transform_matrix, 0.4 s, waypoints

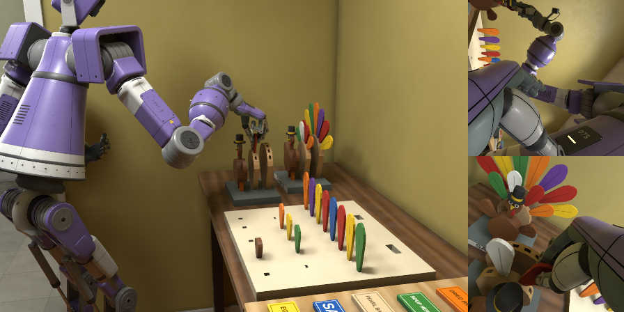R 442 -403 211, 12 1 -99, 69 -72 7, 2, tips 15 39 125, 24 56 125, 6 56 125, -10 43 56. L 104 34 236, -57 -44 70, -57 82 5, 96, tips 15 12 123, 21 -106 124, 4 -106 125, -13 -107 122. Base. Camera -870 -1258 583, 78 56 -27, 58 -82 -3
right matrix: 0.718 0.685 0.121 0.442 0.689 -0.725 0.012 -0.403 0.096 0.075 -0.993 0.211; gripper: 0.002; thumb: 0.015 0.039 0.125; index: 0.024 0.056 0.125; middle: 0.006 0.056 0.125; ring: -0.010 0.043 0.056
left matrix: 0.589 -0.574 -0.569 0.104 0.373 0.818 -0.438 0.034 0.717 0.046 0.696 0.236; gripper: 0.096; thumb: 0.015 0.012 0.123; index: 0.021 -0.106 0.124; middle: 0.004 -0.106 0.125; ring: -0.013 -0.107 0.122
base: 0.000 0.000 0.000

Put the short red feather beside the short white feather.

right matrix: 0.724 0.679 0.121 0.442 0.683 -0.730 0.011 -0.403 0.095 0.075 -0.993 0.211; gripper: 0.008; thumb: 0.015 0.036 0.125; index: 0.024 0.060 0.125; middle: 0.007 0.060 0.125; ring: -0.010 0.042 0.057
left matrix: 0.587 -0.566 -0.578 0.104 0.371 0.823 -0.430 0.034 0.719 0.038 0.694 0.236
base: 0.001 0.000 0.000
